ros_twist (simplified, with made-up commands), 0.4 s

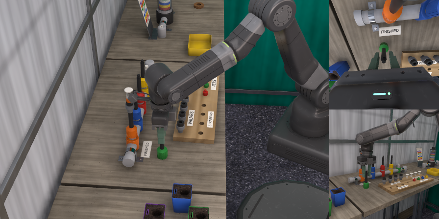R 412 461 87, 0 0 -100, 45 -89 0, 28. Base. Camera -189 1369 1063, 43 -66 -62, -84 -53 -1

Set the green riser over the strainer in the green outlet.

twist: {linear: {x: 0.001, y: 0.000, z: 0.005}, angular: {x: 0.00, y: 0.00, z: 0.00}}
gripper: {position: 0.008}
cmd_vel: {linear: {x: 0.000, y: 0.000}, angular: {z: 0.000}}
